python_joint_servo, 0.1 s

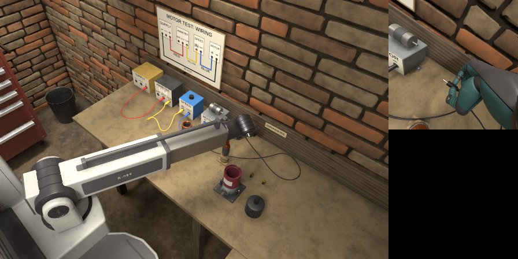R joints 20 86 208 27 -57 -30, 800 -180 958, -2 17 -98, 100 7 0, 0, tips 18 36 104, 19 58 104, 6 33 78, -8 29 70, -16 30 61. Torso joints 704. Base. Camera -5 -612 1957, 50 46 -74, 68 -73 1
arm.servo_j([0.353, 1.497, 0.208, 0.464, -0.996, -0.522])
arm.gripper.move(0.000)
arm.move_thumb(0.018, 0.036, 0.104)
arm.move_index(0.019, 0.058, 0.104)
arm.move_middle(0.006, 0.033, 0.078)
arm.move_ring(-0.008, 0.029, 0.070)
arm.move_little(-0.016, 0.030, 0.061)
torso.move(0.704)
base.move(0.000, 0.000, 0.000)

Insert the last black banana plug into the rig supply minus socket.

arm.servo_j([0.251, 1.528, 0.170, 0.296, -0.924, -0.205])
arm.move_thumb(0.018, 0.042, 0.100)
arm.move_index(0.020, 0.052, 0.101)
arm.move_middle(0.006, 0.032, 0.074)
arm.move_ring(-0.008, 0.028, 0.066)
arm.move_little(-0.016, 0.030, 0.059)
